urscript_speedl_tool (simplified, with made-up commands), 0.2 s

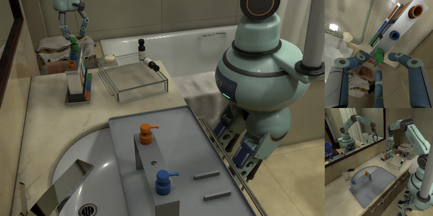R -339 430 1124, 0 100 0, -96 0 -29, 50, tips 0 -33 147, 28 16 146, -29 16 146. Base. Camera 1413, -1 57 82, 100 1 0

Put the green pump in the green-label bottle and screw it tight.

speedl(in_tool([-0.003, -0.001, -0.001, -0.01, 0.01, -1.53]), a=5)
rq_move(165)
set_thumb([0.000, 0.000, 0.000])
set_index([0.000, 0.000, 0.000])
set_middle([0.000, 0.000, 0.000])
set_base([0.000, 0.000, 0.00])
